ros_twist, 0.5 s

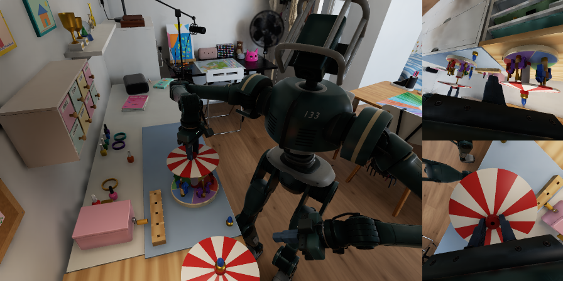R 365 -241 198, 0 0 -100, 96 29 0, 29. L 397 157 138, 34 -75 -57, 91 40 1, 0. Base. Camera 795 296 744, -57 -58 -58, -71 70 -1

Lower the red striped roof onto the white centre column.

right_twist: {linear: {x: 0.001, y: 0.000, z: -0.014}, angular: {x: 0.00, y: 0.00, z: 0.00}}
right_gripper: {position: 0.000}
left_twist: {linear: {x: 0.000, y: 0.000, z: 0.000}, angular: {x: 0.00, y: 0.00, z: 0.00}}
left_gripper: {position: 0.000}
cmd_vel: {linear: {x: 0.000, y: 0.000}, angular: {z: 0.000}}
